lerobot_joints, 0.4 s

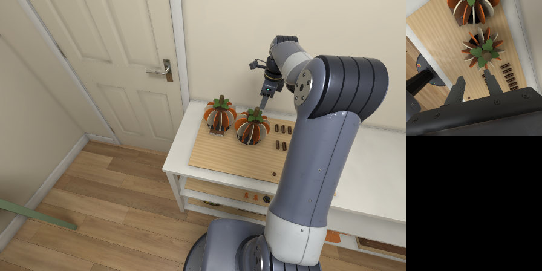R joints -5 41 58 0 79 106, 606 47 1107, 1 0 -100, 98 -19 1, 42. Torso joints 570. Base. Camera 15 170 1588, 60 14 -79, 22 -97 0
{"j1.pos": -4.9, "j2.pos": 41.3, "j3.pos": 58.5, "j4.pos": 0.0, "j5.pos": 79.4, "j6.pos": 106.0, "grip.pos": 39, "t1.pos": 569.9, "forward.pos": 0.0, "left.pos": 0.0, "turn_left.pos": 0.0}

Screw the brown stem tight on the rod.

{"j1.pos": -4.6, "j2.pos": 36.4, "j3.pos": 64.5, "j4.pos": 0.3, "j5.pos": 78.3, "j6.pos": 79.8, "grip.pos": 39, "t1.pos": 569.9, "forward.pos": 0.0, "left.pos": 0.0, "turn_left.pos": 0.0}
